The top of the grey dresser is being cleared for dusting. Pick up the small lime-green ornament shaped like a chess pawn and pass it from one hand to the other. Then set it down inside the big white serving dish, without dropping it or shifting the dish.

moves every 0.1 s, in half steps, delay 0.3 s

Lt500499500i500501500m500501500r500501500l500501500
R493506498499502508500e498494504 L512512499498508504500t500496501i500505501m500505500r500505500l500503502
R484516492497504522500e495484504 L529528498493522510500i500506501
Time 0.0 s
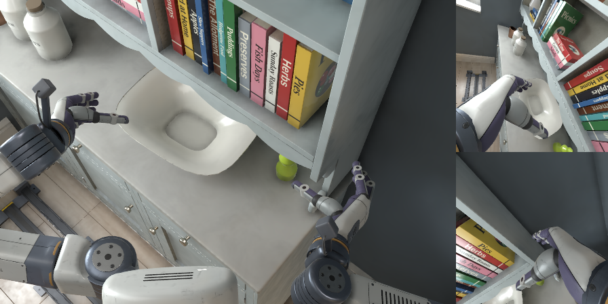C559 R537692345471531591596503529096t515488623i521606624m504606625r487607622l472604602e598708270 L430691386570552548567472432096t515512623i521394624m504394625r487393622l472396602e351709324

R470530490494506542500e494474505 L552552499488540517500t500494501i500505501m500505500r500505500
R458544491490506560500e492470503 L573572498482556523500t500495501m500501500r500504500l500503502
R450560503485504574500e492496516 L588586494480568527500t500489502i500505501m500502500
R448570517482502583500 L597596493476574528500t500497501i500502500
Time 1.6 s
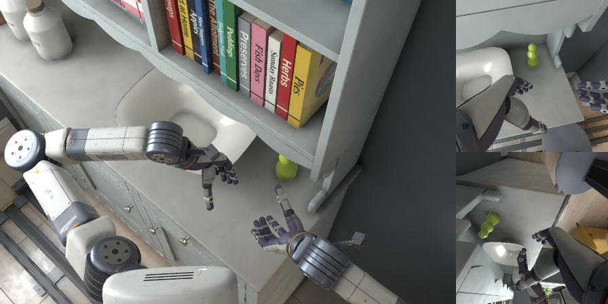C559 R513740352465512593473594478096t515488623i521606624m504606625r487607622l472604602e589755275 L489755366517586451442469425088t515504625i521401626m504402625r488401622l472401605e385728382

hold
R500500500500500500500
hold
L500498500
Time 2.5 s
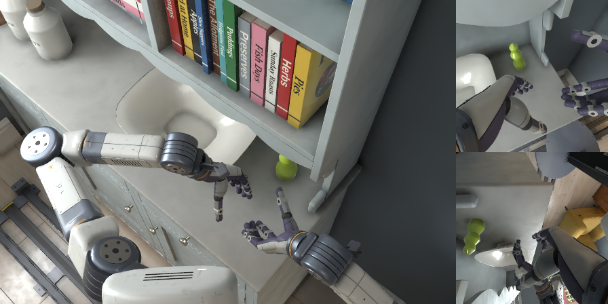C559 R512742353467514593460588473096t515488623i521606624m504606625r487607622l472604602e587758274 L492759364515586451435471430088t515504625i521401626m504402625r488401622l472401605e388728384

R500442500e502446503 L500442500e501450502
R500440500e501444504 L500440500e502450503
R500446500e501448502 L500448500e501450502
R500452500e502452499 L500454500e500452500
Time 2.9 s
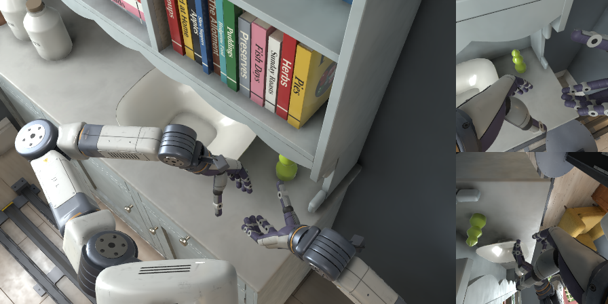C559 R512733352467514593460588473096t515488623i521606624m504606625r487607622l472604602e587749274 L492749364515586451435471430088t515504625i521401626m504402625r488401622l472401605e388720384

R500454500e500454497 L500454500e500452500
R500450500e500452500 L500450500e500450500
R500450500e500452500 L500450500e500450500
R500452500e500452500 L500452500e500452500
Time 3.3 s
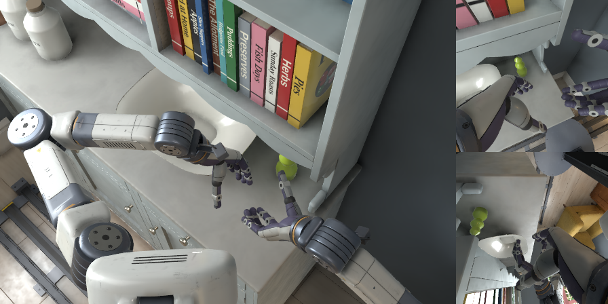C559 R512723352467514593460588473096t515488623i521606624m504606625r487607622l472604602e587738274 L492739364515586451435471430088t515504625i521401626m504402625r488401622l472401605e388710384

R500454500e502454499 L500452500e500452500
R500456500e502456499 L500454500e500454500
R500456500e500456500 L500456500e500456500
R500456500e499456498 L500458500e500456500
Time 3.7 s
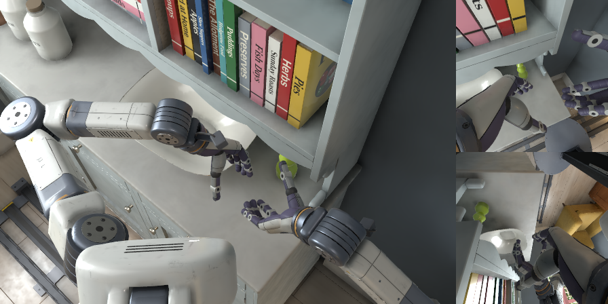C559 R512713352467514593460588473096t515488623i521606624m504606625r487607622l472604602e587729274 L492729364515586451435471430088t515504625i521401626m504402625r488401622l472401605e388700384

R500454500e499454498 L500456500e500454500
R500452500e502452499 L500452500e500450500
R500454500e502454499 L500454500e500452500
R500458500e500458497 L500458500e499454498
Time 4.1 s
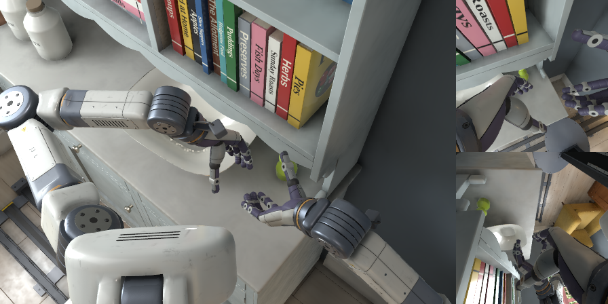C559 R512704352467514593460588473096t515488623i521606624m504606625r487607622l472604602e587720274 L492720364515586451435471430088t515504625i521401626m504402625r488401622l472401605e388691384

R500466500e500462493 L500466500e498456497
R500476500e500472493 L500476500e499466498
hold
hold
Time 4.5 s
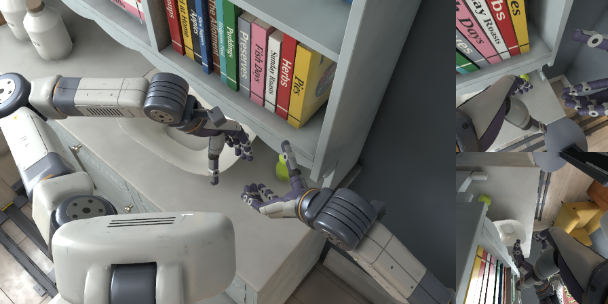C559 R512695352467514593460588473096t515488623i521606624m504606625r487607622l472604602e587711274 L492712364515586451435471430088t515504625i521401626m504402625r488401622l472401605e388682384

hold
hold
hold
hold
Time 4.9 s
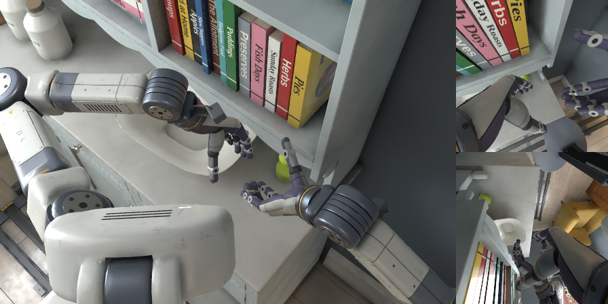C559 R512694352467514593460588473096t515488623i521606624m504606625r487607622l472604602e587709273 L492711364515586451435471430088t515504625i521401626m504402625r488401622l472401605e388680384

B500502500
L500498500 B500508500
B500517500
B500527500
B500536500
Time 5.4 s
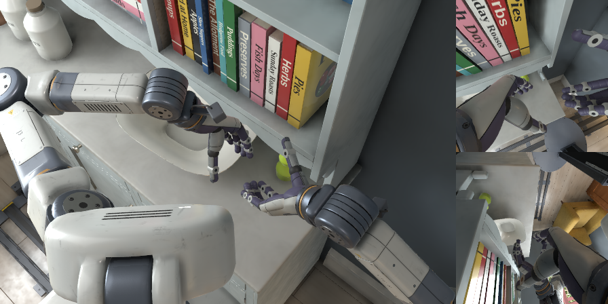C559 R512694353467514593460588473096t515488623i521606624m504606625r487607622l472604602e586709274 L492710364514586451435471430088t515504625i521401626m504402625r488401622l472401605e387680385

B500543500
B500551500
B500557500
B500561499
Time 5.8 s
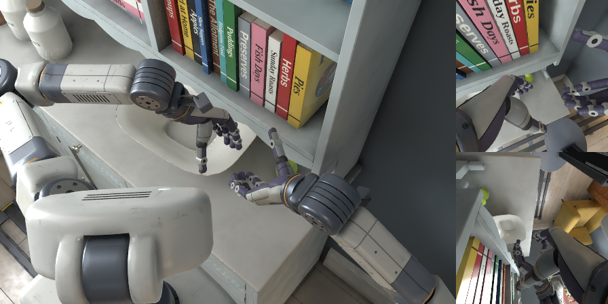C559 R503694361467514593460588473096t515488623i521606624m504606625r487607622l472604602e575709284 L483710372514586451435471430088t515504625i521401626m504402625r488401622l472401605e376680394

B500565499
B500569500
B500569500
B500569500
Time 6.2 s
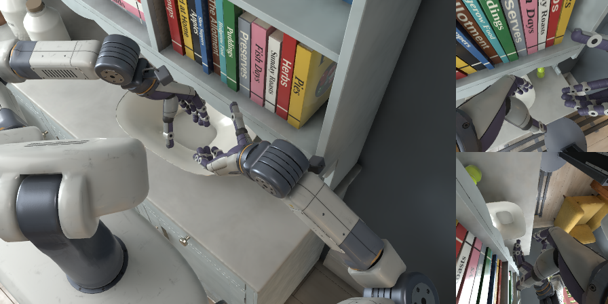C559 R484694377467514593460588473096t515488623i521606624m504606625r487607622l472604602e556709301 L464710389514586451435471430088t515504625i521401626m504402625r488401622l472401605e357680412

B500567500
B500564500
B500560500
B500554500
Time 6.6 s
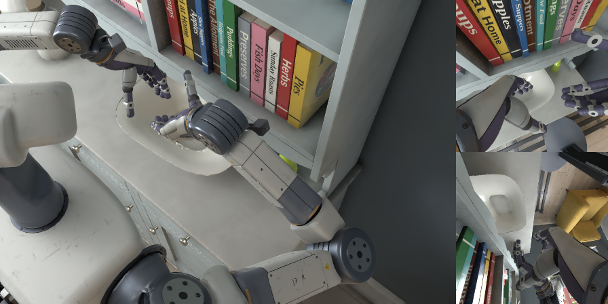C559 R461694398467514593460588473096t515488623i521606624m504606625r487607622l472604602e533709321 L441710409515586451435471430088t515504625i521401626m504402625r488401622l472401605e334680431

B499548500
B499540500
B501533500
B501524499
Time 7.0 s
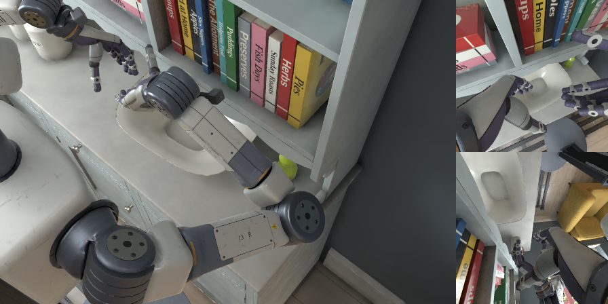C559 R441694415467514593460588473096t515488623i521606624m504606625r487607622l472604602e515709337 L421710426515586451434471430088t515504625i521401626m504402625r488401622l472401605e316680447

B499514499
hold
hold
hold
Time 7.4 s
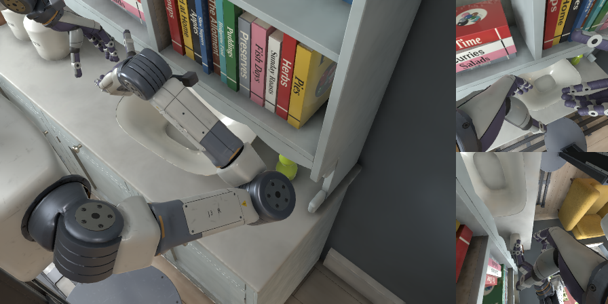C559 R432694423467514593460588473096t515488623i521606624m504606625r487607622l472604602e507709344 L412711435515586451434471430088t515504625i521401626m504402625r488401622l472401605e308680455

hold
hold
hold
hold
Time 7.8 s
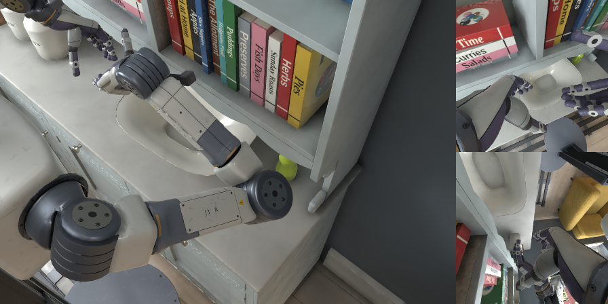C559 R432694422467513593460588473096t515488623i521606624m504606625r487607622l472604602e507709344 L412710434514586451434471430088t515504625i521401626m504402625r488401622l472401605e308680455

hold
hold
hold
hold
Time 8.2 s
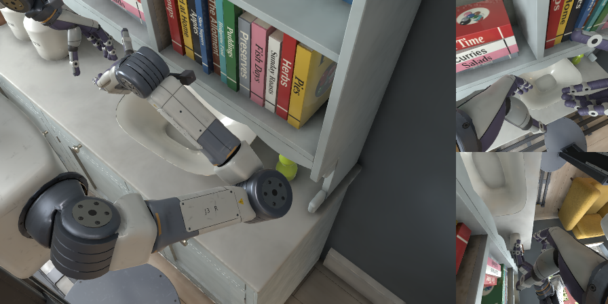C559 R431694423467514593460588473096t515488623i521606624m504606625r487607622l472604602e507709344 L412710434515586451434471430088t515504625i521401626m504402625r488401622l472401605e308680455

R505510494491510522500 L503506498
R512520483481520542500 L508512494500502500500
R518526477475526556500 L513516490500504500500
R522526476471528562500 L514516489500504500500
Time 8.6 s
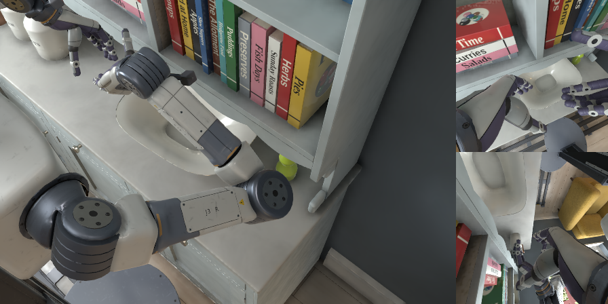C559 R432694423467514594459587473096t515488623i521606624m504606625r487607622l472604602e506711343 L412710434515586451434471430088t515504625i521401626m504402625r488401622l472401605e308680455

R522530476468530564500 L514518489500504497500
R522532473465530566500 L516522488500504497500
R523534470464530569500 L519526486500504497500
R526534471463530570500 L524528482499504498500
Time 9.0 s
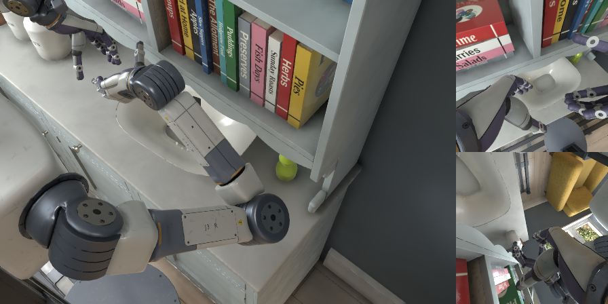C559 R436699419478521595425559470096t515488623i521606624m504606625r487607622l472604602e504722330 L414713433514586451433471432088t515504625i521401626m504402625r488401622l472401605e310682456

R527534470461530569500 L527530480499504498500
R528534471461528569500 L529532478499502496500
R531536472463528570500 L531532474498502494500
R531536472461528572500 L531532472498500494500
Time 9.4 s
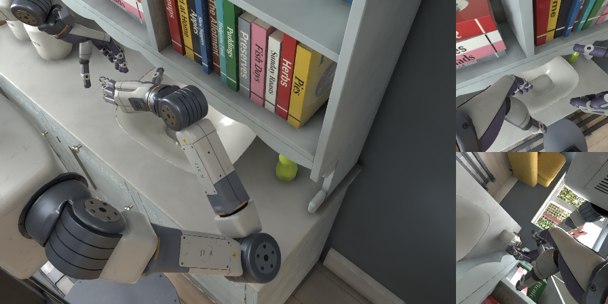C559 R441707413484537592403509479096t515488623i521606624m504606625r487607622l472604602e499731314 L418719430514586450430472434088t515504625i521401626m504402625r488401622l472401605e315687458

R531536472463526570500 L533532470498500494500
R533536470463526570500 L533530470500500493500
R534538472463528570500 L533528470500500493500
R536540471463528570500e454510425 L533526470500500493500
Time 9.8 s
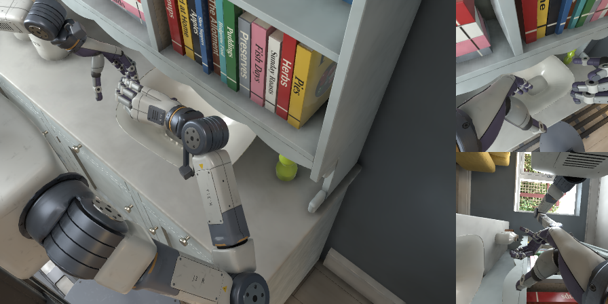C559 R447714407479552582409459502096t515488623i521606624m504606625r487607622l472604602e492736297 L425725425516584449429474435088t515504625i521401626m504402625r488401622l472401605e322693459

R534542469463528570500e451506427 L534524469501500492500
R534542469463530570500 L533522470501498492500
R535542466464532569500 L532520469503498490500
R536544465464534569500 L531516472503498490500
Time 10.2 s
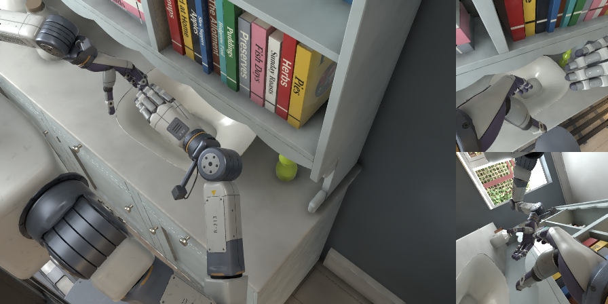C559 R453722400465559573441426532096t515488623i521606624m504606625r487607622l472604602e483738282 L432731419520583448427477435088t515504625i521401626m504402625r488401622l472401605e329701460

R539546466465536566500 L530514473504498492500
R543548468465540566500e471470434 L530512473504496492500
R546548468467544562500e479462436 L527512472502494493500
R552548469468548561500 L527510472501492492500
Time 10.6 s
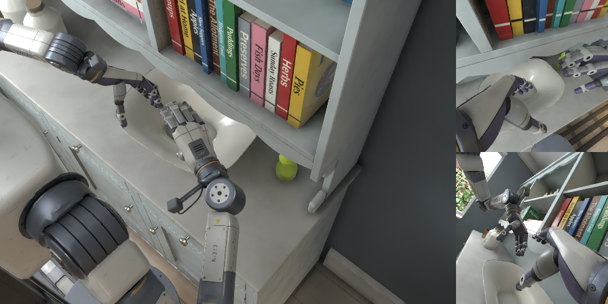C559 R460731394452557567490421561096t515488623i521606624m504606625r487607622l472604602e476735267 L438734413526583450427483434088t515504625i521401626m504402625r488401622l472401605e336708458

R557548472470556557500 L525508474501492492500e534530489
R562546476474560552500e574410465 L525508474501490492500
R569546479479566546500e565426484 L525506476501490492500
R578550481481572542500 L527506480501490492500
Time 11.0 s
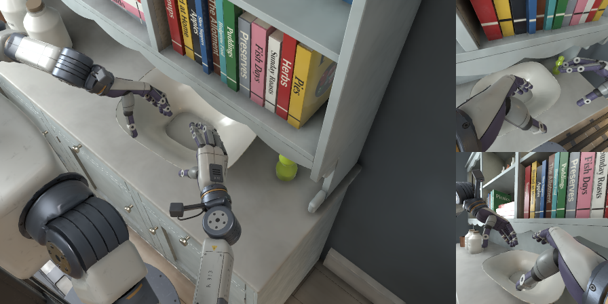C559 R470740387450551570543444571096t515488623i521606624m504606625r487607622l472604602e476725255 L444736408532582453429488431088t515504625i521401626m504402625r488401622l472401605e343715456

R582546486488576537500 L526504485502490493500
R588544491491578534500 L526502488502488493500
R600544503497580530500e460580543 L527500492502488493500
R608544514502582523500e447602567 L526502495502490493500
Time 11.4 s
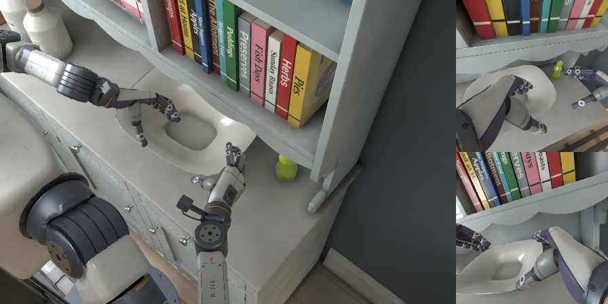C559 R485749384469548582584474547096t515488623i521606624m504606625r487607622l472604602e484717253 L450738403540581456433493426088t515504625i521401626m504402625r488401622l472401605e349721453

R609546526506580518500e438614591 L524502499504492495500
R604544532507574512500e438606611 L518502501502494496500
R586538535508560507500e449586613 L516500501502494496500
R565530534506548505500e463564600 L516500501502494496500
